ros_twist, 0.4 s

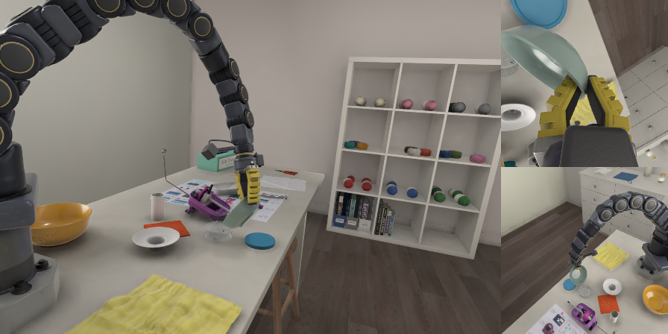R 441 -32 874, -3 -38 -93, 7 -93 37, 0. Camera 89 -551 1081, 55 81 -22, 84 -55 7

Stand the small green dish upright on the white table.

twist: {linear: {x: -0.024, y: -0.082, z: -0.049}, angular: {x: 0.62, y: 0.32, z: -0.19}}
gripper: {position: 0.000}
